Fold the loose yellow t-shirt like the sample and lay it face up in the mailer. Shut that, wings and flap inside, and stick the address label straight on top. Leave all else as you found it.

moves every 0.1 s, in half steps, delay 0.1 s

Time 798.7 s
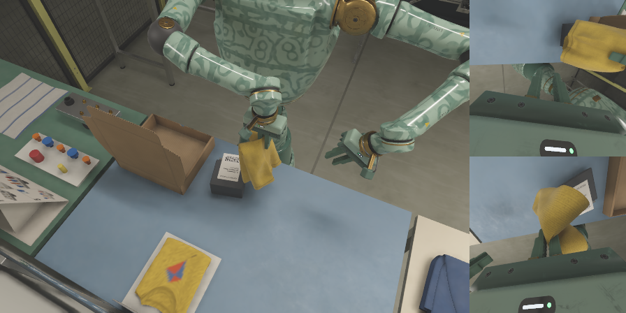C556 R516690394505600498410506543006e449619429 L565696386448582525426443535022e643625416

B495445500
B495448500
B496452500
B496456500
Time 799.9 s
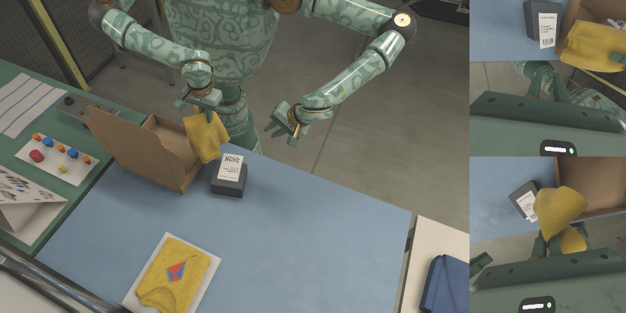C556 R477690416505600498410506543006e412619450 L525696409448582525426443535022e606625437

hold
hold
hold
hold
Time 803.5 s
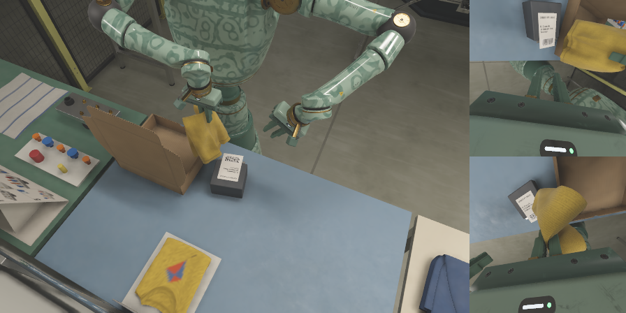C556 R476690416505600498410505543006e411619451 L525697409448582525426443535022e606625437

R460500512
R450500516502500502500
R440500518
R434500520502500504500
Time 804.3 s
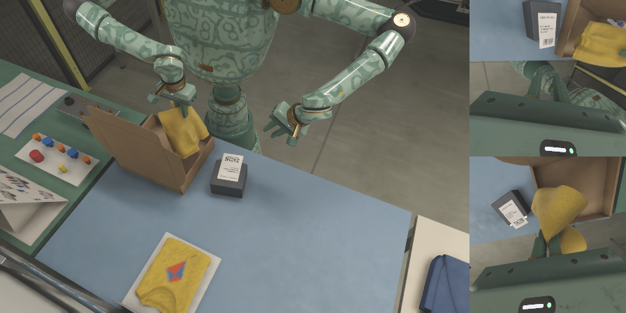C556 R453691423503600498410504543006e389617459 L525696409448582525426443535022e606625437

R438504522502500504500
R438504522
R438504522502500502500
R438504522502500504500
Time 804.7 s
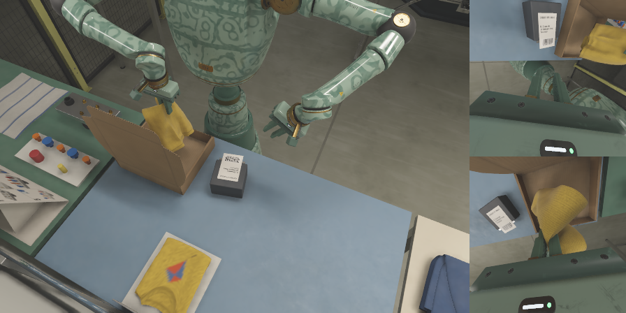C556 R439692428502600499410502543006e379617467 L525697409448582525426443535022e606625437

R440506522
R442506522e460512540
R440510524e456512546
R438514526e460510546
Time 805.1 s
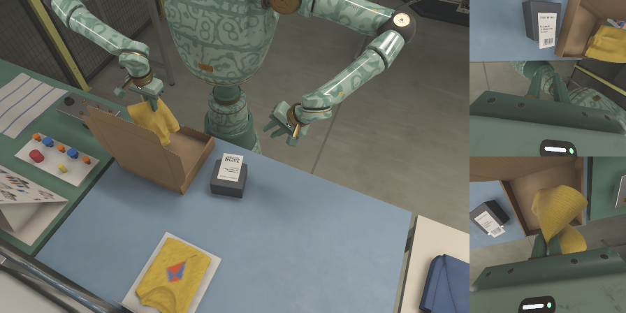C556 R426693432500600499410501543006e369618476 L525696409448582525426443535022e606625437

R442516524
R448520522
R456524518
R466526514
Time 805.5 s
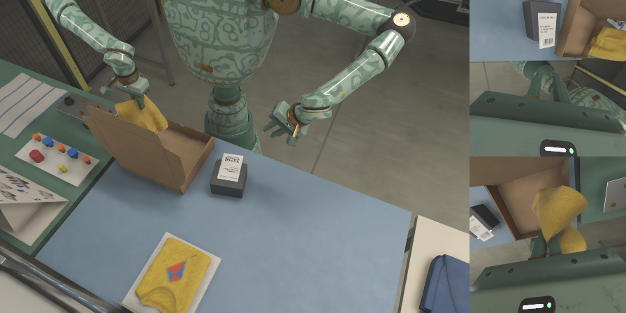C556 R415697437500600500410501543006e364620483 L525696409448582525426443535022e606625437

R474534510
R478540508
R486540506
R492538504
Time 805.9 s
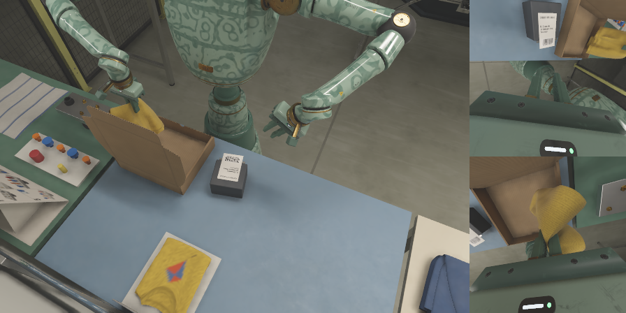C556 R408705439500600500410500543006e361626488 L525696409448582525426443535022e606625437

R494532502
R498522502
R500510502
hold
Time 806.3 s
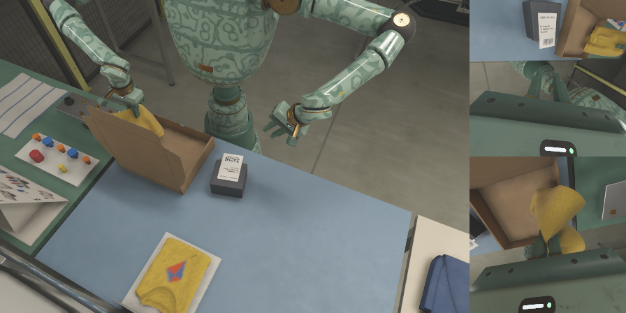C556 R407711439500600500410500543006e361629488 L525696409448582525426443535022e606625437

hold
R500498500
hold
hold
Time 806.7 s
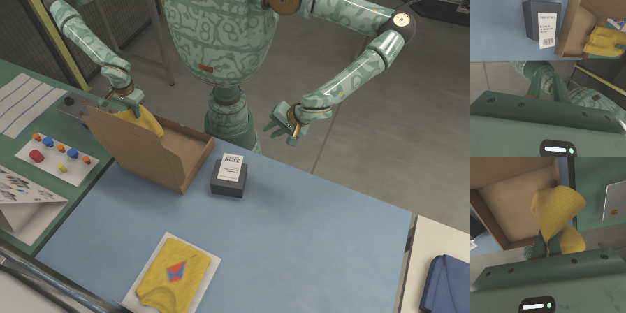C556 R408711440500600500410500543006e361629488 L525696409448582525426443535022e606625437

hold
hold
hold
hold
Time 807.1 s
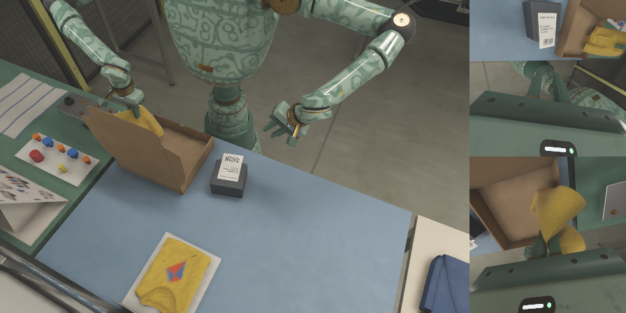C556 R407711440500600500410500543006e361629488 L525696409448582525426443535022e606625437

hold
hold
hold
R500502500504500506500
R498504500506500512500
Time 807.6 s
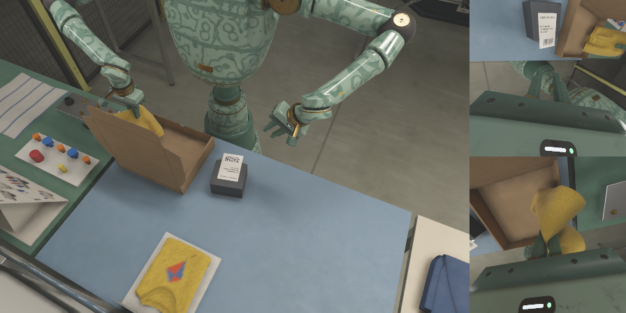C556 R408711439500600500410500543006e361629488 L525696409448582525426443535022e606625437

R498504498508500518500
R498506500510500524500
R498506500512500526500
R498506500512500526500
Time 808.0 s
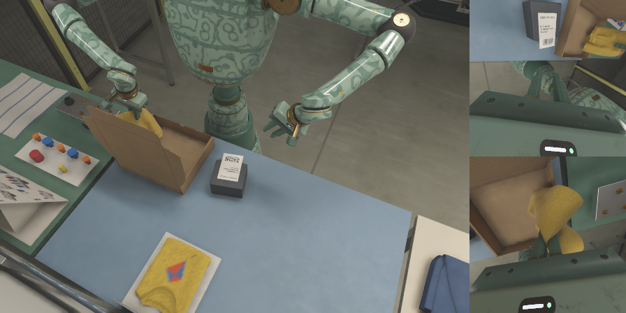C556 R407713439486599507411484543006e368628478 L525696409448582525426443535022e606625437

R498506500512500526500
R498506498512498526500
R498504498514498526500
R500504500512500526500
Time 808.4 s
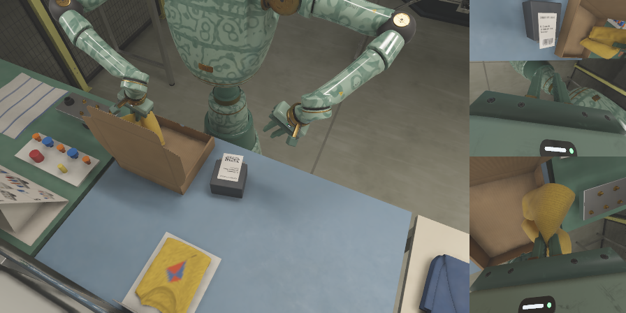C556 R407715439470594514415466541006e375627471 L525696409448582525426443535022e606625437

R500504500512500526500
R500504500512500524500
R500504500510500520500
R500504500506500514500
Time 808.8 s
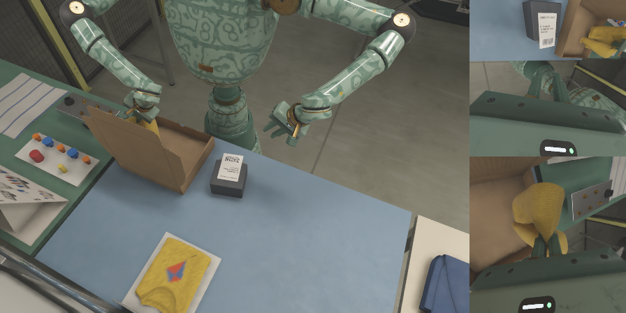C556 R407716439453585523423447537006e386627462 L525696409448582525426443535022e606625437

R500500500504500508500
hold
hold
hold
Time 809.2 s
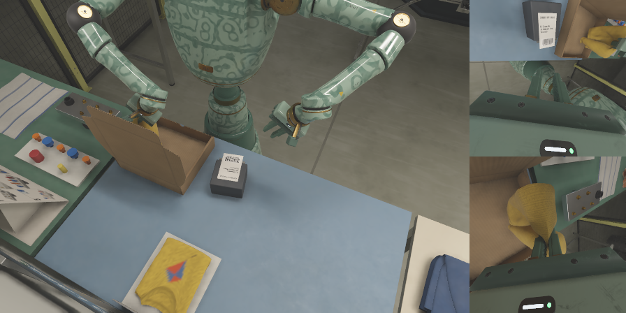C556 R407716439447581526427441535006e390628459 L525696409448582525426443535022e606625437

hold
R500500502
hold
hold
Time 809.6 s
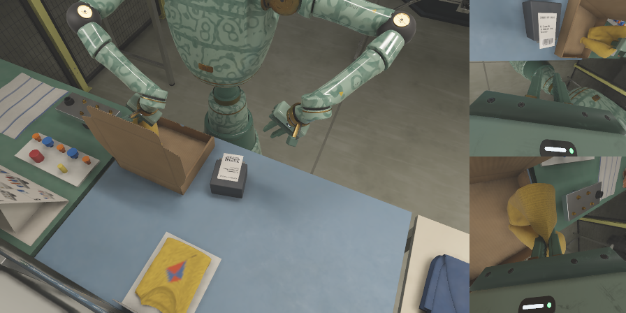C556 R407716439447581526427441535006e390628459 L525696409448582525426443535022e606625437

hold
hold
hold
hold
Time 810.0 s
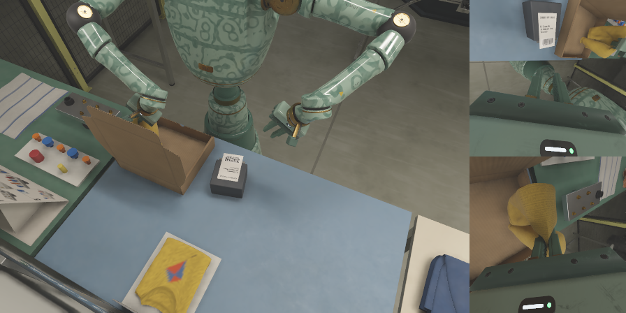C556 R407716439447581526427441535006e390628459 L525696409448582525426443535022e606625437

hold
R500492500498500498500
R500486500496500494500
R502478502494500490500
R500472502494500486500
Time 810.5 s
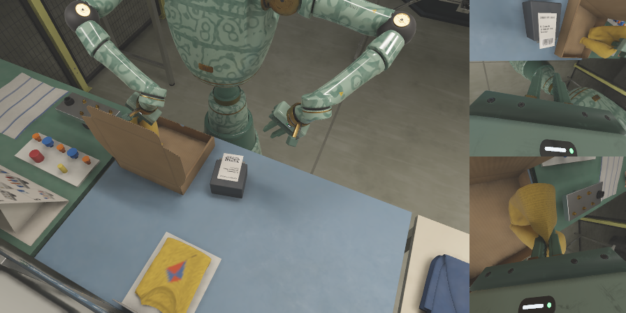C556 R407715439450583524425444536006e387625461 L525697409448582525426443535022e606625437

R498466502492500482500
R498464502492502480500
R498466504490502480500
R496468504490500480500
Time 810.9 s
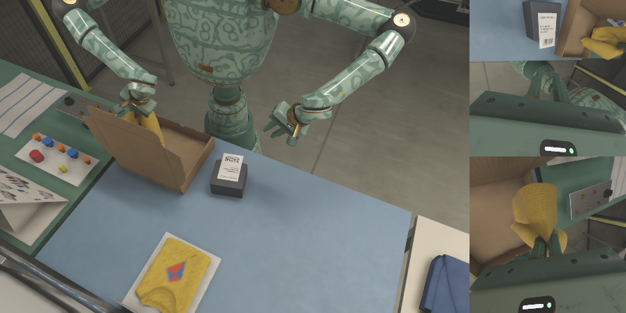C556 R407708439460590519419456538006e380621466 L525696409448582525426443535022e606625437

R492470504490500478500
R490474506490500478500
R490478506490500480500
R490482506490500480500
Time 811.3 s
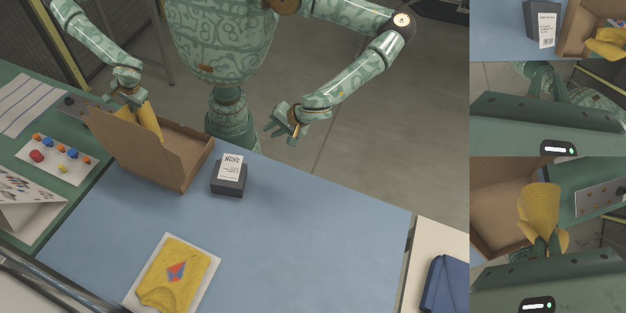C556 R405702440474596512413472541006e369618475 L525697409448582525426443535022e606625437

R486486508490500478500
R480490512490500476500
R466490518488502474500
R454492524488502474500
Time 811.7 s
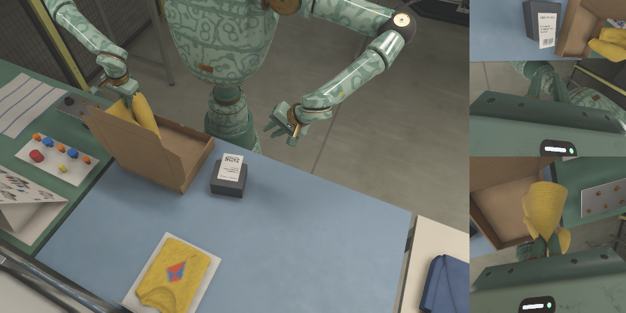C556 R402699441490599504410489542006e361619488 L525697409448582525426443535022e606625437

R446492528488500474500
R444492528488500476500
R452494524490500476500
R462500518490500480500
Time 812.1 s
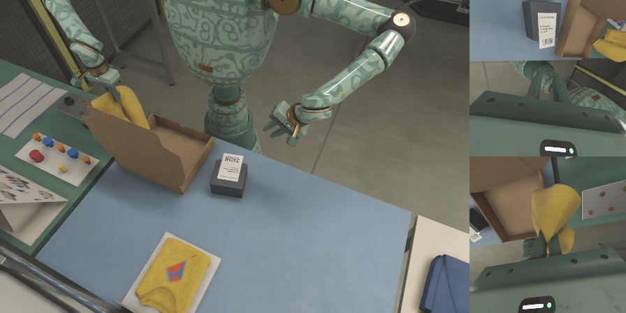C556 R391697447509599495410510543006e352622510 L525696409448582525426443535022e606625437

R472514514
R480526512500500498500
R486538508502500502500
R490542504
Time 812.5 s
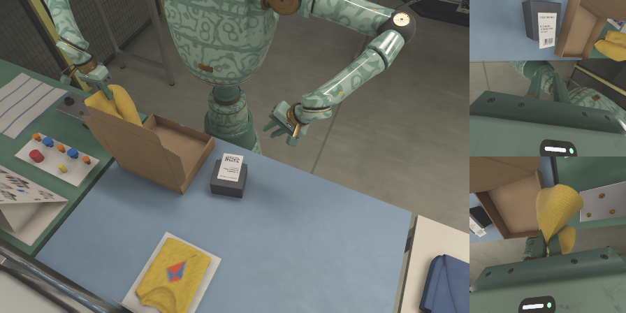C556 R384700450517598491411519542006e351624520 L525696409448582525426443535022e606625437

R494536504500500502500
R496524504
R500512502
hold
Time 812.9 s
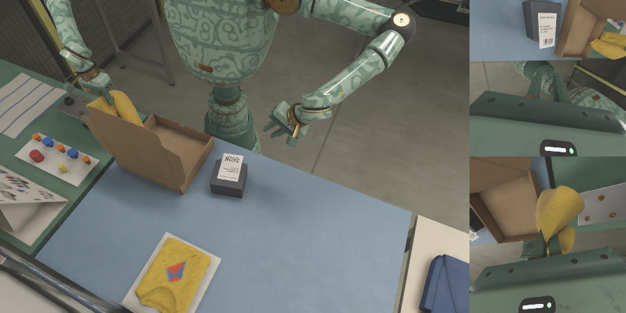C556 R382708451516598492411518542006e351627519 L525696409448582525426443535022e606625437

hold
R500498500
hold
hold
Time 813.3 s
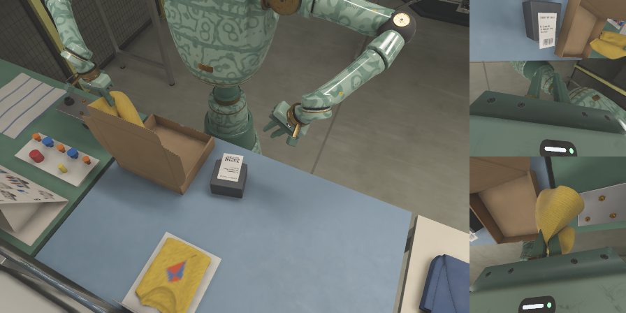C556 R382708451516598492411518542006e351627519 L525696409448582525426443535022e606625437

hold
hold
hold
hold
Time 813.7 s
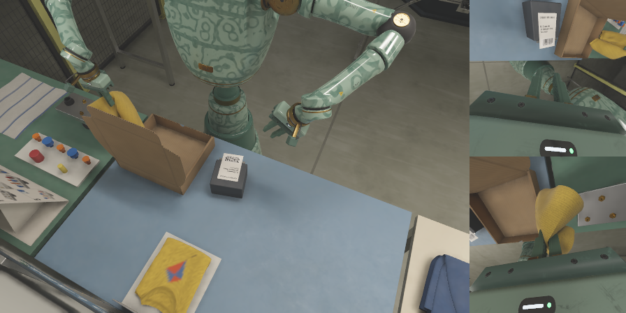C556 R382708451516598492411518542006e351627519 L525696409448582525426443535022e606625437

hold
hold
hold
hold
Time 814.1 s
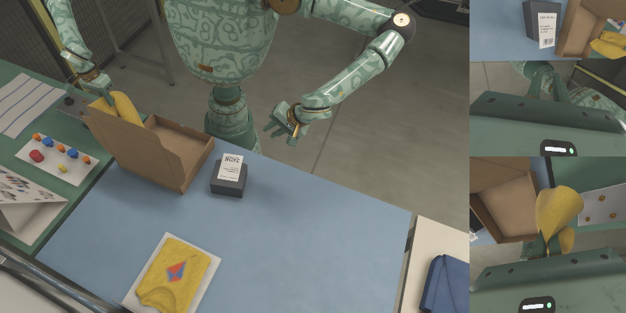C556 R382708451516598492411518542006e351627519 L525696409448582525426443535022e606625437

hold
hold
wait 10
R498490502
R494480502
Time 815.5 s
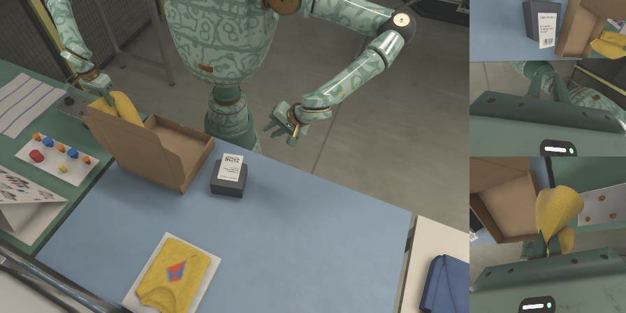C556 R382707451516598492411518542006e351627519 L525696409448582525426443535022e606625437

R490472502
R488468504502500500500
R484472506
R482482506
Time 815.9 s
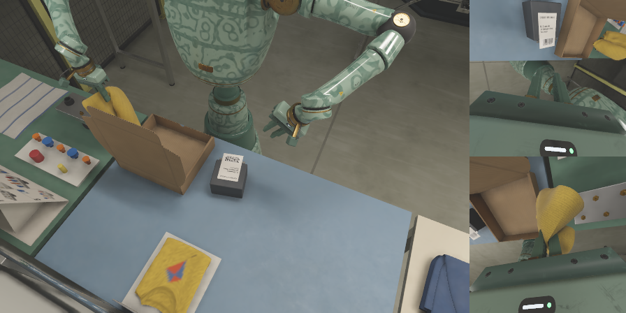C556 R380702452516598493411517542006e351625521 L525696409448582525426443535022e606625437

R480500508502500504500
R480516510502500506500
R482528510504500506500
R484532508504500508500
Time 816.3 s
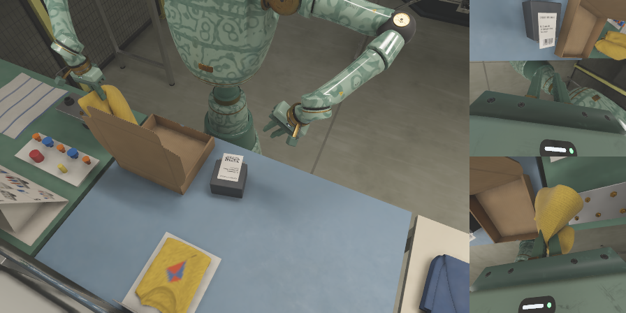C556 R376703453513599494411514543006e351625522 L525696409448582525426443535022e606625437

R492530504504500510500
R502526500504500510500
R516522494504500510500
R530522486504500512500
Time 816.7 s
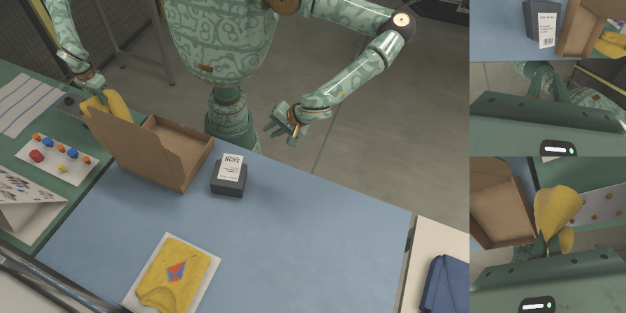C556 R375709454506600498410507543006e351627519 L525696409448582525426443535022e606625437

R542522482506500512500
R546520480506500512500
R544520478506500514500
R542522478506500516500
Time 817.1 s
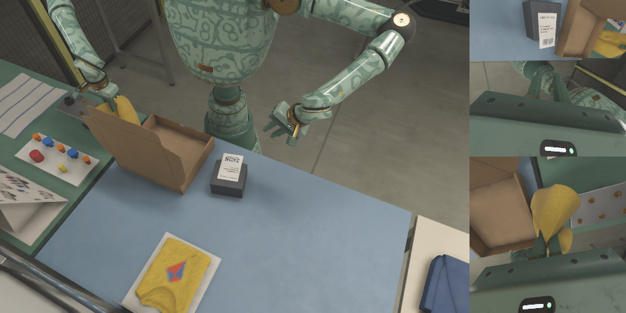C556 R385715449496600502410495543006e354630505 L525696409448582525426443535022e606625437

R542522480508500518500
R542522482508500520500
R544522480510498520500
R544522480510498520500
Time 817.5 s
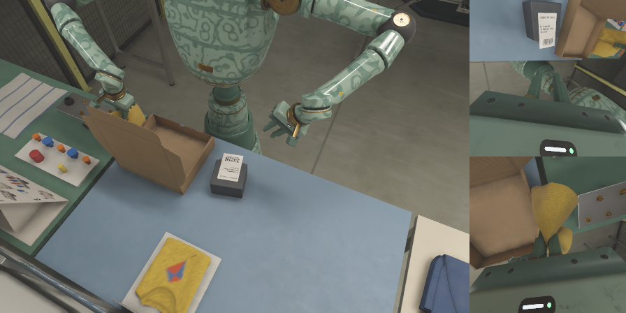C556 R394720445482598509412480542006e362633488 L525696409448582525426443535022e606625437

R544522480510500522500
R542522480508500522500
R540524480508500518500
R540526482508500516500
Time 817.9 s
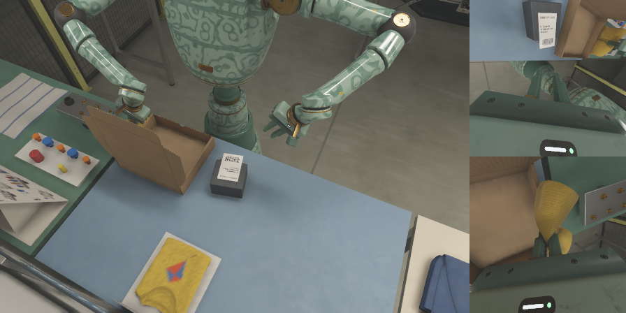C556 R403726440467593516416464540006e375637473 L525696409448582525426443535022e606625437

R542528482508500516500
R540528480506498518500
R538528482506498518500
R538526484508500516500
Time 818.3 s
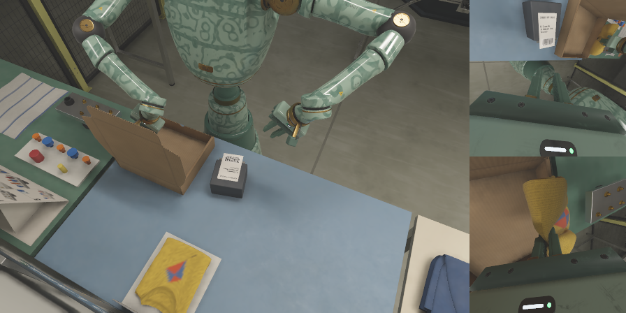C556 R411731436457588521421452538006e387641465 L525696409448582525426443535022e606625437

R534522484508500516500
R530520486506500516500
R528518488504500510500
R526518488502498504500
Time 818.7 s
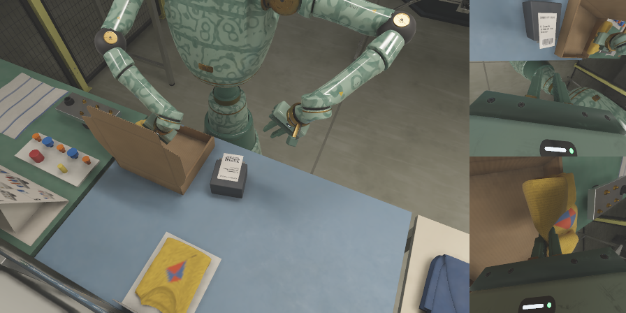C556 R418736433448581526427442535006e403648459 L525697409448582525426443535022e606625437

R524518488500498502500
R524516490
R522514490500500502500
R520514490
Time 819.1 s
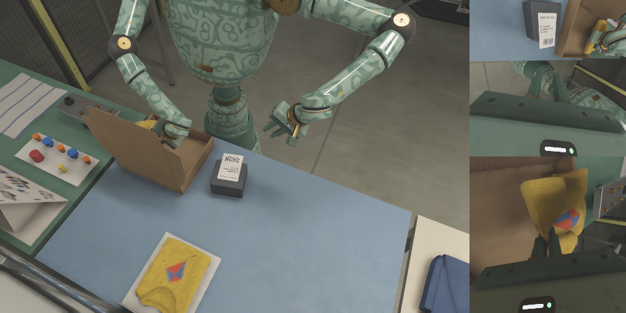C556 R423741430446580526428440534006e414653458 L525696409448582525426443535022e606625437

R520512492500500502500
R518510494
R512508496e524518508
R508506496500500502500e520518510
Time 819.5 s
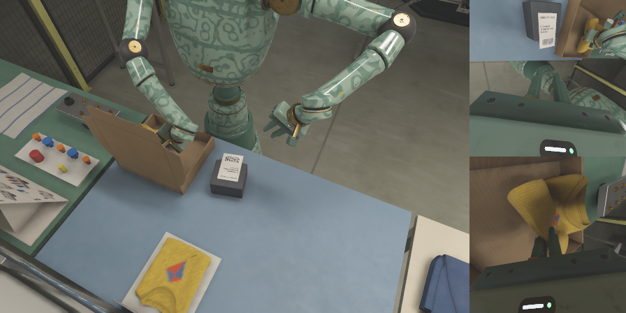C556 R427743429445579527428439534006e419656458 L525696409448582525426443535022e606625437

R506504498
R504502498
hold
R500500500
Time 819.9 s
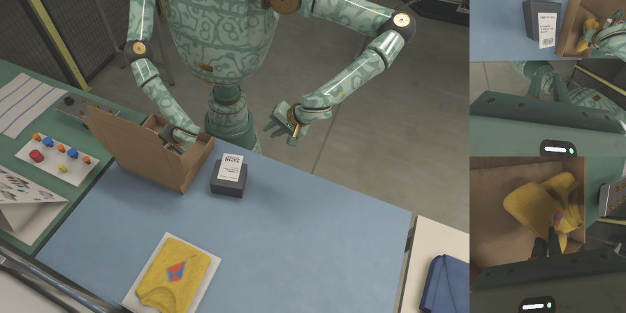C556 R428744428445579527429439534006e422658460 L525697409448582525426443535022e606625437

hold
hold
R506502498
R514508494498500496500
R522512492496498494500
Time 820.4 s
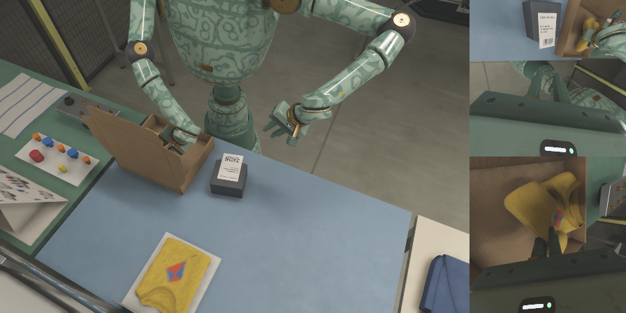C556 R429745428446580526428440535006e424659460 L525696409448582525426443535022e606625437

R528514490496498492500
R530514488496500490500
R530514486496500490500
R528514486494500490500
